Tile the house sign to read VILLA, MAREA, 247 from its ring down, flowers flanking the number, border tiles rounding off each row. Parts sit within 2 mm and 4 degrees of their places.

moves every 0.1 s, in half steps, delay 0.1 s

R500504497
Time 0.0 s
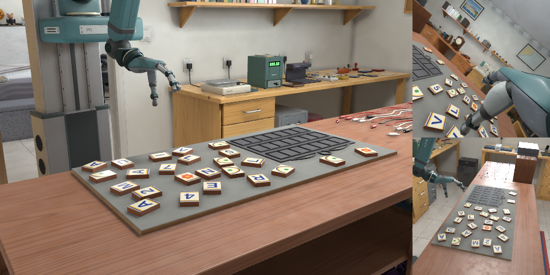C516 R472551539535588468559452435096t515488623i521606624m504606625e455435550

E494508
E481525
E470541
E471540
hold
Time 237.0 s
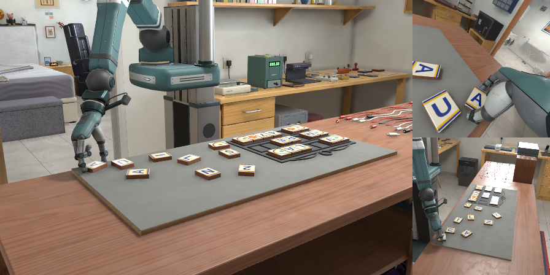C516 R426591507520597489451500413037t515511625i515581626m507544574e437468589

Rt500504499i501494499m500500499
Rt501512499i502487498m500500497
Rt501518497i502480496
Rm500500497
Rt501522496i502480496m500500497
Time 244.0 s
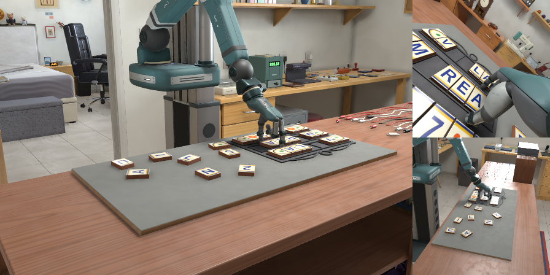C516 R550589550505600503559500419049t515503625i515590625m507544570e497464607

R499492502
R499480502
R488476499500502500500t500504500i501495500
R467480499500504500500
R439486496499508502500t500504500
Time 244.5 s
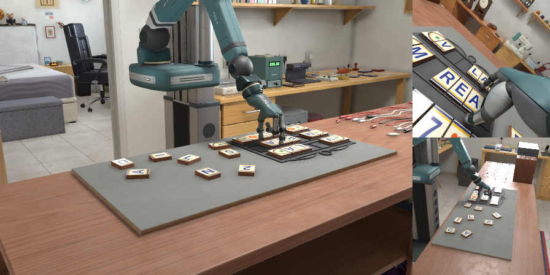C516 R550587550505600503559500419048t515504625i515590625m507544574e495461608

R416490495499510502500t500504500i500495500
R399494498499514502500
R390500504500514503500t500503500
R392504508499514504500t500503500
R404508508499512504500i500496500
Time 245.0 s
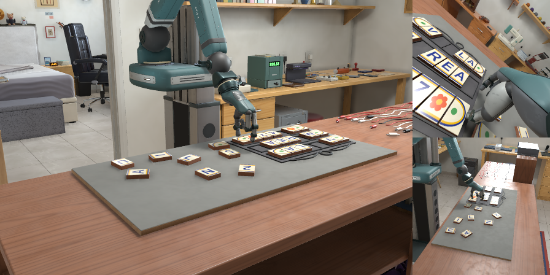C516 R528584550504600502550500413038t515510625i515582625m507544574e485455608

R425510509499510502500i499500500
R451512507499506502500t500503500i500496500
R471510504500504503500t500501500i500502500
hold
hold
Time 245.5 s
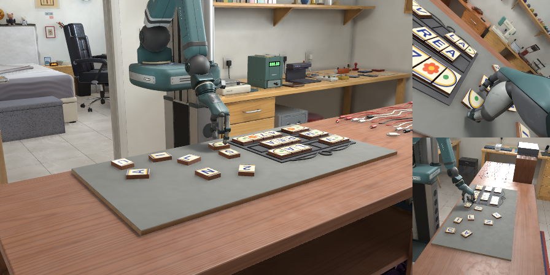C516 R511587552502600501543500410034t515513625i515579625m507544574e479453607

R498500499500500500500
hold
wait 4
R503510500
R503520500
R503520500
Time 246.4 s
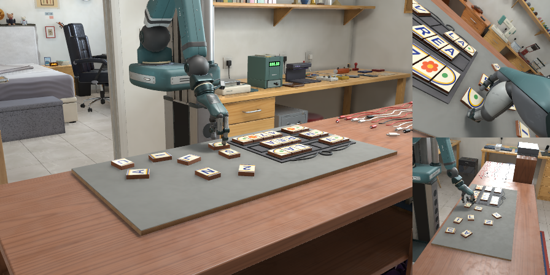C516 R511588552502600501542500409035t515513625i515581625m507544574e479453606

R501514498t500506500i500494500
R500508500t500512500i500488500
Ri500488500
Rt500511500i500488500
Rt500501499i500496499
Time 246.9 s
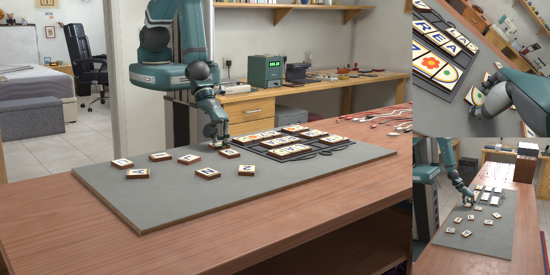C516 R511591552502600501542500409023t515521625i515574626m507544574e480456604

Rt501508497i502489497m500500498
Rt502516496i503482495m500500497
Rt502519495i503482495
Rt501520495i502481495m500500497
Rm500500497
Rm500500497
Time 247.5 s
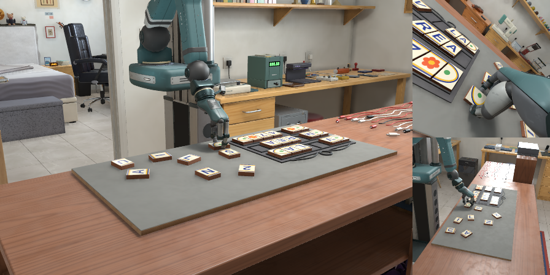C516 R511591552502600501542500409021t515522624i516571625m507544571e480456604

Rm500500497
R500498500
R500494500m500500497
R500488500
R500478500m500500497
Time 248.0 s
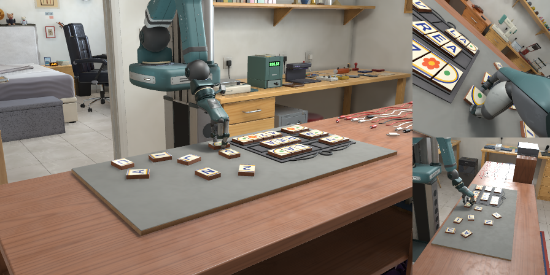C516 R511590552502600501543500409021t515522624i515571625m507544566e480456604

R500472500499498502500
R498474506491486506500
R496478512482472515500t502519496m500501499
R496482517472458522500
R496484519465446529500
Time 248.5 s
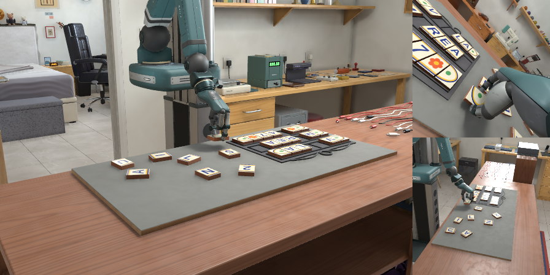C516 R510584553495600492555496417021t515522624i515571625m507544563e479451608

R494488523459440535500
R494492523458442536500
R495498518459448535500
R497506515464456531500
R498508510474470523500
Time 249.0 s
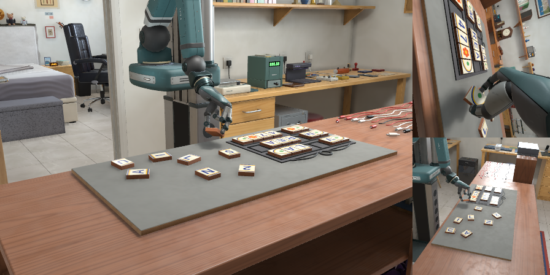C516 R508581557480585450590495456021t515522624i515571625m507545563e480450611

R497508508484482516500
R498504503493490507500
hold
R500500500500500500500
hold
R500502500t501517496i502483496
R497514500497500500500t501514497i502486497
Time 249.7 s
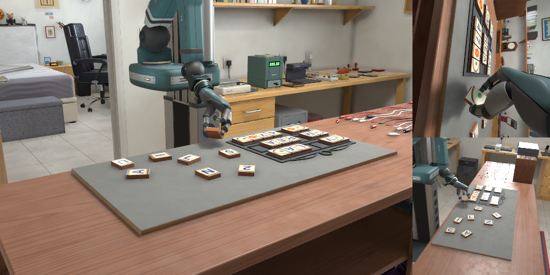C516 R508583558479577439595500468021t515522624i515571625m507545563e483453609

R497524500t501512498i502488498
R497524500497498500500t500510498i501489498
R498514499t500509498i501490498
R498510496t500508498i500491498
R497510490497500500500t500508499i501492499
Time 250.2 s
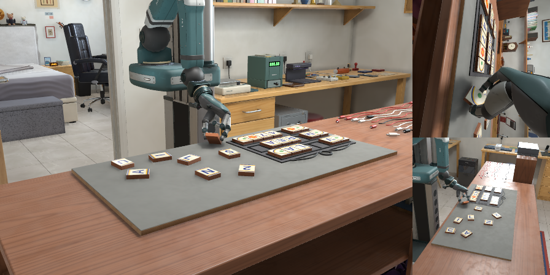C516 R507587558479576438595500469022t515522624i515572625m507545563e485457605

R497512490t500507499
R496514492497500500500i501493499
R496516495t501507499
R498516496t501505499i501495499
Rt500502500i500498500
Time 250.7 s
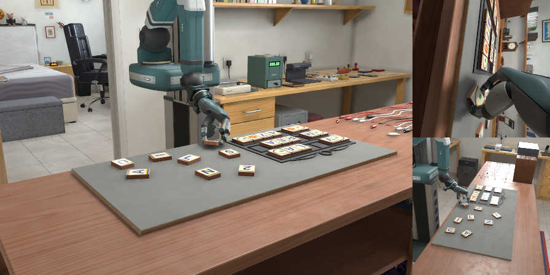C516 R507590555479574436595500468023t515521624i515572625m507545563e486461602

Rt500499500i500501500
Rt500497500i500503500
Rt500495500i500505500
Rt500490500i500510500m500499505
Rt501491500i501511500m500498507
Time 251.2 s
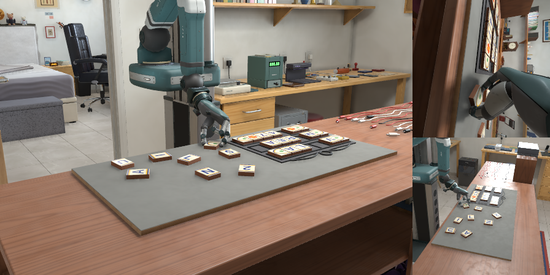C516 R506591555479574436595500468025t514519624i515574625m507545563e486462601

Rt501495500i501507500m500499508
Ri500501500m500500506
Rt500501500m500500504
Rm500500503
Rt500504500i500498500
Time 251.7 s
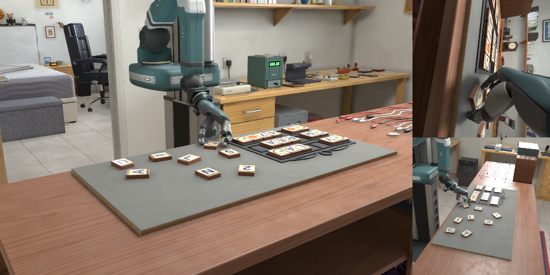C516 R506591555479574436595500468037t515511624i515582626m507543573e486462601

R500498500t501508500i501494500m500500499
R500488500m500500497
R498476499501502498500
R489470492506512492500t500499500i500501500m500500499
R480470483514524483500t500491500i500508500m500500502
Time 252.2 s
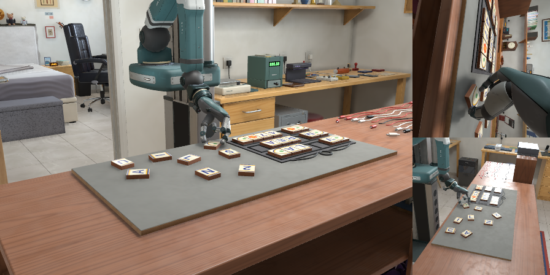C516 R506589555479574437595499468027t515518624i516577626m507543571e485459603

R470472474521538473500t500487500i499512500m499500503
R461476468525548464500t500488500
R454478465526556460500
R450480463528560456500
R449482462528562456500
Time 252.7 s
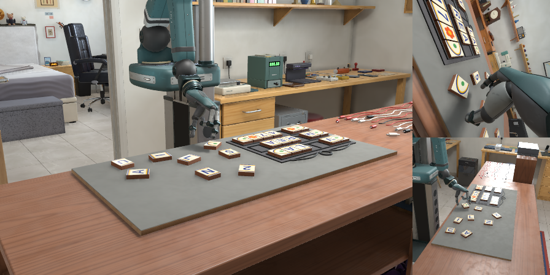C516 R497582548484591463571485431046t515505624i515589626m506543574e476452606

R446486462525562457500
R444490461523562457500
R441492462520562458500
R439494462518564457500
R438496464517564458500
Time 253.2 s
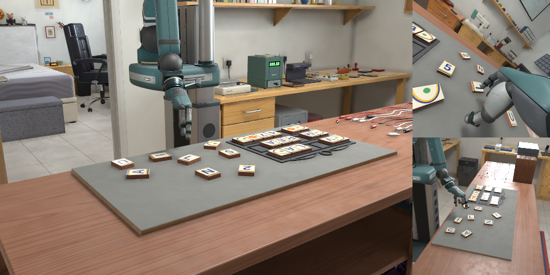C516 R484580540509599487514486402047t515504624i515589626m506543574e466450605

R441500466514558463500
R449504472510548468500
R459508481506536477500
R472510488505522486500
R485506494502510494500
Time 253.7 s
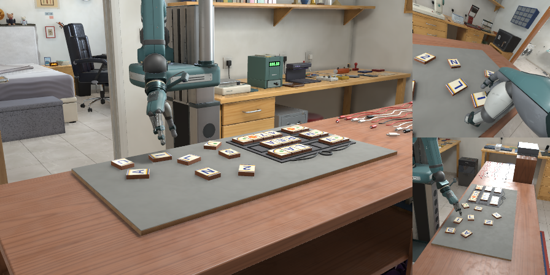C516 R473580532532594488468499405047t515504624i515589626m506543574e459451602

hold
R497500500500500500500
hold
B499500500
B491500501
B477500502
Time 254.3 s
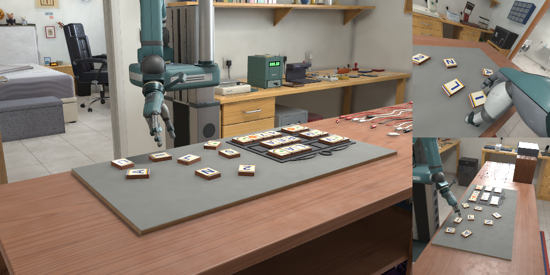C516 R472581532533593488466500406047t515504624i515589626m506543574e458452601

B462500504
B451500505
B445500506
B445500506
B450500506
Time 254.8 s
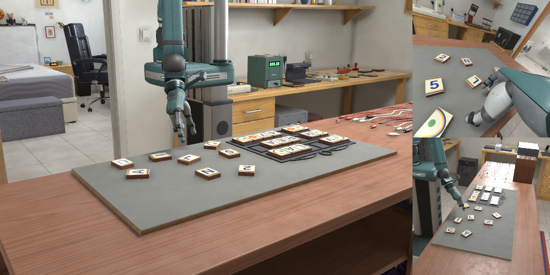C516 R490581544534593488467500406047t515504624i515589626m506543574e475452613

B462500505
B477500503
R497502498
hold
hold
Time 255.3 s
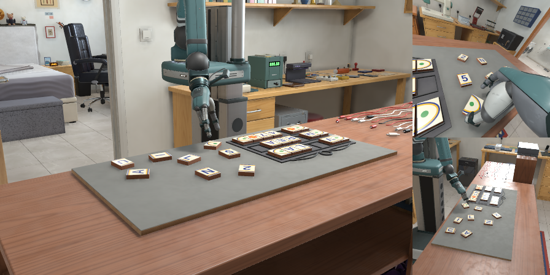C516 R506581554534594489468500405047t515504624i515589626m506543574e490452623

hold
hold
hold
hold
hold
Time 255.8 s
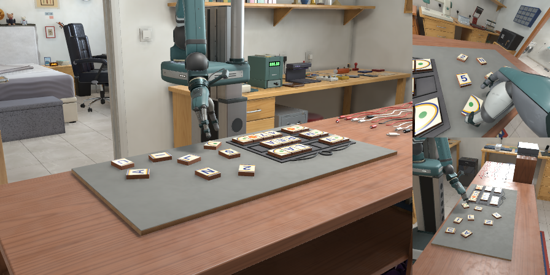C516 R505581554534593489468500405047t515504624i515589626m506543574e490452622

hold
hold
hold
hold
R499514502
R499528502
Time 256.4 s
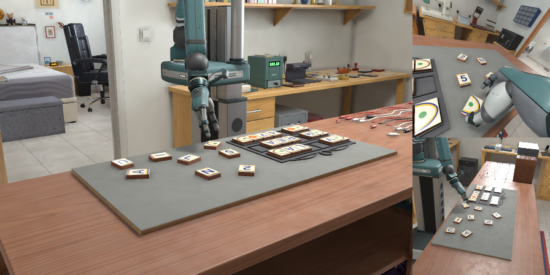C516 R505581554534593489468500405047t515504624i515589626m506543574e490452622

R499530502
R499522502498502499500
R499512502
R499504502500500500500
R500500500
